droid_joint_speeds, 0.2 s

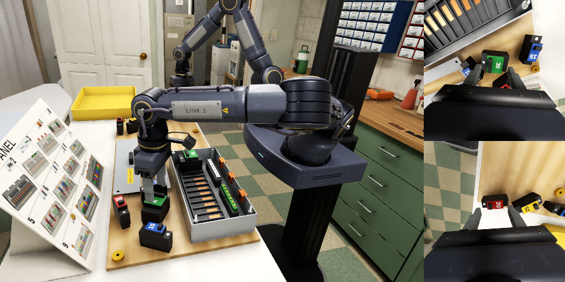R joints -2 26 -42 103 1 45 35, 385 -432 110, 0 0 -100, 95 31 0, 60. L joints 32 58 57 75 -67 81 2, 571 249 109, 0 0 -100, 48 88 0, 60. Torso joints 576. Base. Camera 602 810 532, -26 -85 -45, -96 27 6

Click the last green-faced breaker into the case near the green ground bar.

[0.02, 0.01, 0.00, 0.01, 0.01, -0.03, -0.02, 0.45, 0.00, 0.00, 0.00, 0.00, 0.00, 0.00, 0.00, 0.45, 0.000, 0.000, 0.000, 0.00]
